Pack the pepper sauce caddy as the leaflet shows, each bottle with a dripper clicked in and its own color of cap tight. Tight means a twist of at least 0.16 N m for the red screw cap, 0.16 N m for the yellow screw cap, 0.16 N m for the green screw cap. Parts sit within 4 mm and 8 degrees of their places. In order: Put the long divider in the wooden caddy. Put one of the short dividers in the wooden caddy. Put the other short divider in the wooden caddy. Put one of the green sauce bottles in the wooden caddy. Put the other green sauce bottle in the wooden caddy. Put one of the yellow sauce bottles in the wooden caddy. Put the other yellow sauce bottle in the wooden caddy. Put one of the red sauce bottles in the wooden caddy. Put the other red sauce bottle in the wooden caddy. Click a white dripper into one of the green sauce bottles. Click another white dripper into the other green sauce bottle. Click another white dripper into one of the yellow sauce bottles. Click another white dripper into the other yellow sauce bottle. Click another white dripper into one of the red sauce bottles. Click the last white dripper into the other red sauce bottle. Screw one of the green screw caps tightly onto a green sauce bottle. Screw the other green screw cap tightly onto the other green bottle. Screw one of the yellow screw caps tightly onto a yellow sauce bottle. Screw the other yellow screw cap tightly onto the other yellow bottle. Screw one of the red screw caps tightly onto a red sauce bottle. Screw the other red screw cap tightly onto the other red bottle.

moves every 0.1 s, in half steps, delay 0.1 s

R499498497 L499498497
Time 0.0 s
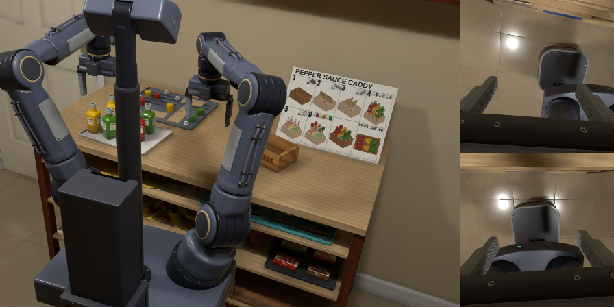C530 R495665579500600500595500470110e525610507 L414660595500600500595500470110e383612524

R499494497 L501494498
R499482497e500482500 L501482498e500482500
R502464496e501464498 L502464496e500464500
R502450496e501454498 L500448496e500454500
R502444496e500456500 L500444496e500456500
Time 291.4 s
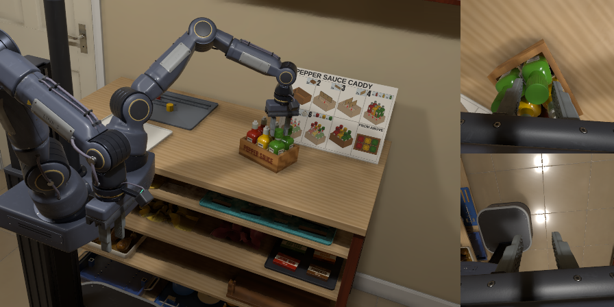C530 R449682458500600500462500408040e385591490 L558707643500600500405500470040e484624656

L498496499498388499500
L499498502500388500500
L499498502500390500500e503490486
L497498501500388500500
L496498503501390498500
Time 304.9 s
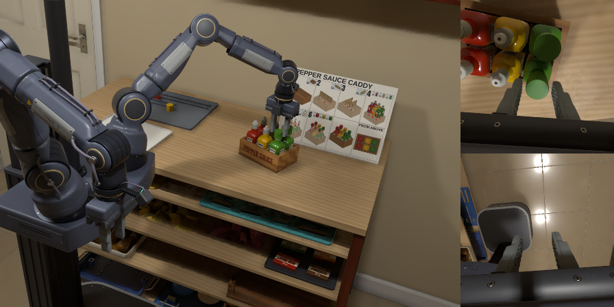C530 R449682459500600500462500408040e385591490 L558704644500600500580500440040e486616646

L475436552500468500500
L463466584500448500500
L454496605500436500500
L449512611500432500500e474498529
L447512610500430500503
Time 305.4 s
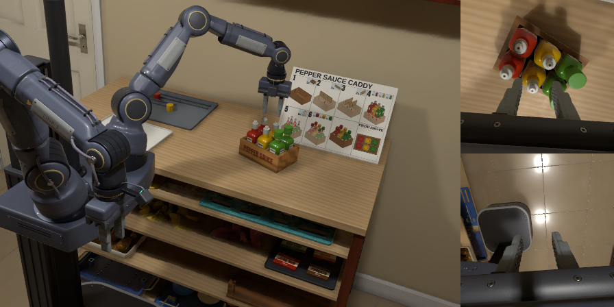C530 R449682459500600500462500408040e385591490 L550695662500600500597500476040e478611647

L442514607500430500500
L438512605500430500500
L430512603500430500500
L425510601501430498500
L421510594501432498500
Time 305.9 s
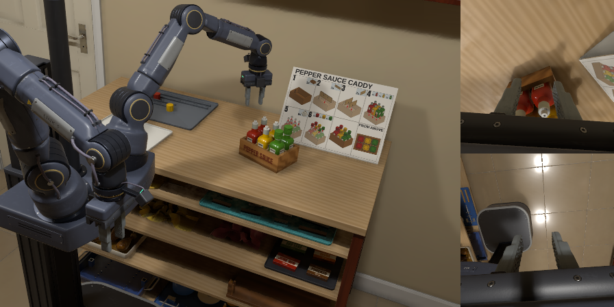C530 R449682459500600500462500408040e385591490 L535699690500600500592500538043e472611653

L415510593500430500500
L410508591500430500500
L406506584500430500500
L403504578500430500500e474502520
L398504575500430500503e473504522
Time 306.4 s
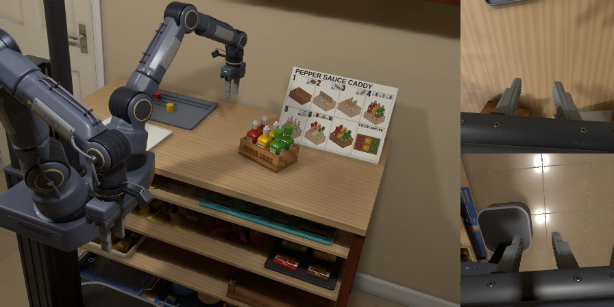C530 R449682459500600500462500408040e385591490 L513701713500600499552500585043e467611658

L396504570500430500500e475504518
L394504564502430501500e477504518
L391508558502430501500
L383512556500430500500
L385518548500432500500
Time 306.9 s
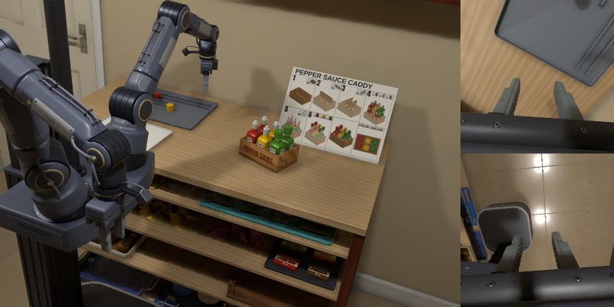C530 R449682459500600500462500408040e385591490 L486703730500600500491500600046e460612663

L380522544500430500500
L379524538500430500500
L382528536502434501500
L396546531502440501500
L418562523500454500500
